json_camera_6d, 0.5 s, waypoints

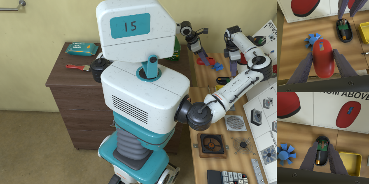R 534 -116 1327, 27 67 69, -6 73 -69, 30. L 404 -191 1397, 59 57 57, -5 73 -68, 59. Base. Camera 969, -2 -69 -72
{"right": {"position": [0.534, -0.116, 1.327], "rotation": [0.960, -0.148, -0.238, -0.058, 0.725, -0.686], "gripper": 0.030}, "left": {"position": [0.404, -0.191, 1.397], "rotation": [0.806, -0.369, -0.462, -0.054, 0.733, -0.678], "gripper": 0.059}, "base": [0.000, 0.000, 0.000]}

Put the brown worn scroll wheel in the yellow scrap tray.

{"right": {"position": [0.536, -0.092, 1.351], "rotation": [0.960, -0.158, -0.230, -0.045, 0.725, -0.687], "gripper": 0.030}, "left": {"position": [0.404, -0.191, 1.397], "rotation": [0.806, -0.369, -0.463, -0.054, 0.733, -0.679], "gripper": 0.049}, "base": [0.000, 0.000, 0.000]}
